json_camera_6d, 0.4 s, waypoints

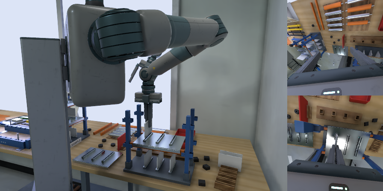R 25 149 987, 1 99 17, 93 5 -35, 4. L -33 -70 1312, -47 88 -4, 86 45 -26, 128. Base. Camera 1342, 0 -99 -17
{"right": {"position": [0.025, 0.149, 0.987], "rotation": [0.357, -0.158, 0.921, 0.934, 0.050, -0.353], "gripper": 0.004}, "left": {"position": [-0.033, -0.070, 1.312], "rotation": [0.208, 0.154, 0.966, 0.855, 0.450, -0.256], "gripper": 0.128}, "base": [0.000, 0.000, 0.000]}

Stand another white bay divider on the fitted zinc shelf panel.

{"right": {"position": [0.024, 0.159, 0.990], "rotation": [0.365, -0.156, 0.918, 0.931, 0.051, -0.361], "gripper": 0.000}, "left": {"position": [-0.033, -0.070, 1.312], "rotation": [0.208, 0.154, 0.966, 0.855, 0.450, -0.256], "gripper": 0.128}, "base": [0.000, 0.000, 0.000]}
